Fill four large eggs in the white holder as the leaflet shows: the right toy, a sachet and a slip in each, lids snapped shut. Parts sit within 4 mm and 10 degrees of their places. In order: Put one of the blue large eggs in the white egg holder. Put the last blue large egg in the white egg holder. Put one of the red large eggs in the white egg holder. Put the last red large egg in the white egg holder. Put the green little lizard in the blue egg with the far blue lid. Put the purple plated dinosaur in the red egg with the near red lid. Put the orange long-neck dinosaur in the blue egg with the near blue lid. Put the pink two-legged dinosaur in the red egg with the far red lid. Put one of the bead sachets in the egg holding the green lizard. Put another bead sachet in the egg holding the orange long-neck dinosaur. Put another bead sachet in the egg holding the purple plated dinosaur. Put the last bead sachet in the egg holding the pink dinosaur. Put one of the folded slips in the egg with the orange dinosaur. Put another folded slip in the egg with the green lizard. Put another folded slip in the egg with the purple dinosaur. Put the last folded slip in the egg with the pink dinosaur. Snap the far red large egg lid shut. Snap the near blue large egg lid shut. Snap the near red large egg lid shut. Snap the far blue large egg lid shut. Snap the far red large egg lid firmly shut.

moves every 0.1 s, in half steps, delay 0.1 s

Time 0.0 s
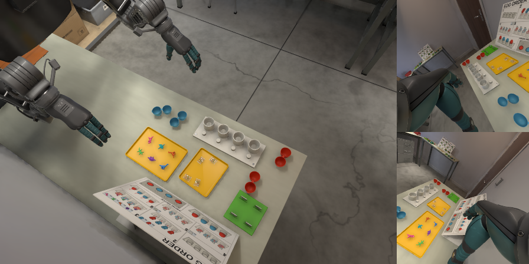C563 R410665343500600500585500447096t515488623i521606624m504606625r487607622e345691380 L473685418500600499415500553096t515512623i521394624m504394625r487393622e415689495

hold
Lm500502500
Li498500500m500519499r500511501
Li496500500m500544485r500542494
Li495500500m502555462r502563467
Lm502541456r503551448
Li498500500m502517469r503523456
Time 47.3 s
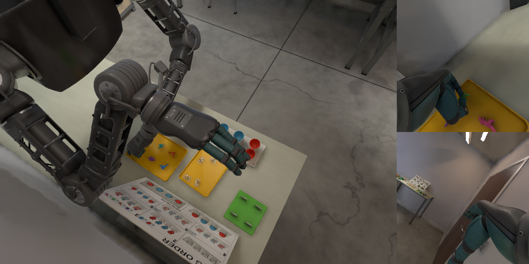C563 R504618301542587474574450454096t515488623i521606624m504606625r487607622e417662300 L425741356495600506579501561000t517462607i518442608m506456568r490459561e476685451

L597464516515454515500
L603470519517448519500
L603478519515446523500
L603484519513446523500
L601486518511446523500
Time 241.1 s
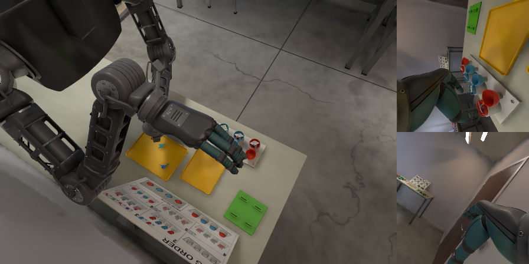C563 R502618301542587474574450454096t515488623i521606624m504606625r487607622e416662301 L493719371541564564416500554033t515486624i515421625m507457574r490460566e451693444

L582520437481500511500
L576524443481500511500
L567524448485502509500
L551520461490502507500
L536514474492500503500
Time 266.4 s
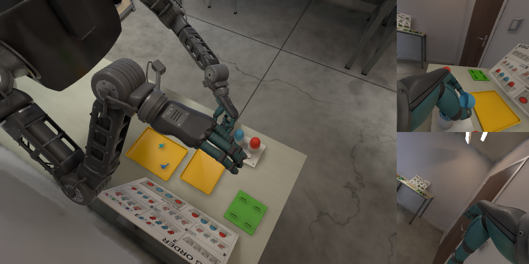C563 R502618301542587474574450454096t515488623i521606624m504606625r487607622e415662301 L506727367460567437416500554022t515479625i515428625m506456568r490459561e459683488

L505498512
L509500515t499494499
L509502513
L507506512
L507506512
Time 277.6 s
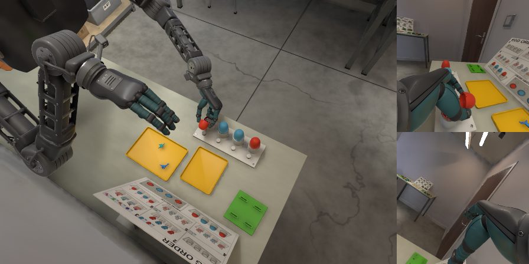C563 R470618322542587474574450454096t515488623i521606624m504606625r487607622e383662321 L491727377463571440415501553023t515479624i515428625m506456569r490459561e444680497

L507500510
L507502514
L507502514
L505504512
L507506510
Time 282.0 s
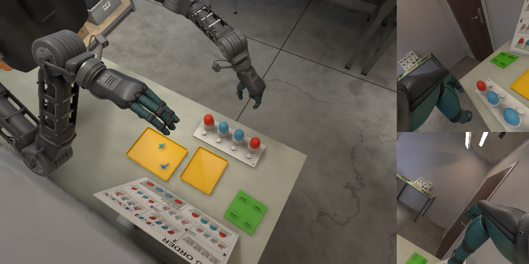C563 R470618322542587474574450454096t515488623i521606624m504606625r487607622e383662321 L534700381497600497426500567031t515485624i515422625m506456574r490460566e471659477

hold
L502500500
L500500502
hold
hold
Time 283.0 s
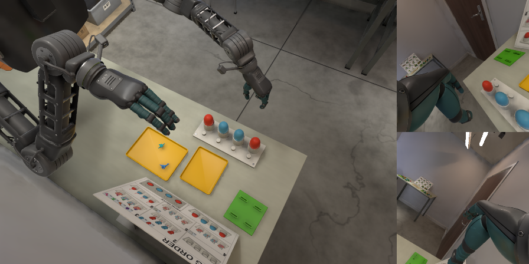C563 R470618322542587474574450454096t515488623i521606624m504606625r487607622e383662321 L538700381500600500426500567031t515485624i515422625m506456574r490460566e472657474

hold
hold
hold
hold
hold
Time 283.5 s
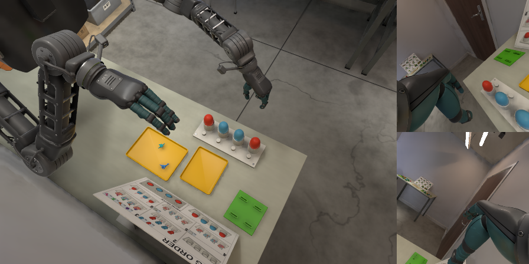C563 R470618322542587474574450454096t515488623i521606624m504606625r487607622e383662321 L538700381500600500426500567031t515485624i515422625m506456574r490460566e472657474

done
